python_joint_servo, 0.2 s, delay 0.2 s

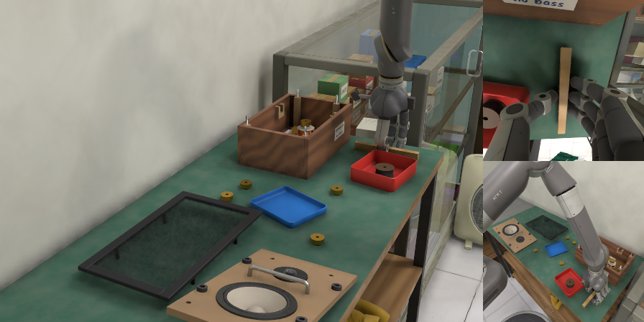R joints 22 53 -30 113 45 28 8, 377 -376 26, -2 -8 -100, -25 -96 8, 18, tips 0 -22 176, 30 20 178, 0 19 178, -30 20 178. Torso joints 843. Base. Camera 378 1218 683, 22 -88 -41, -97 -24 -1
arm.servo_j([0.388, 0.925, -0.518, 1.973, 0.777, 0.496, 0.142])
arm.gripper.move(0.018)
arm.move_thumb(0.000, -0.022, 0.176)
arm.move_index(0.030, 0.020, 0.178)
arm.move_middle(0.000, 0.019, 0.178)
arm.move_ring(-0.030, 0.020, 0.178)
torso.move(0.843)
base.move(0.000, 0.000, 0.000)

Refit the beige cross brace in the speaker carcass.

arm.servo_j([0.386, 0.926, -0.518, 1.973, 0.779, 0.492, 0.143])
arm.gripper.move(0.000)
arm.move_thumb(0.000, -0.003, 0.168)
arm.move_index(0.030, 0.010, 0.174)
arm.move_middle(0.000, 0.008, 0.174)
arm.move_ring(-0.030, 0.010, 0.174)
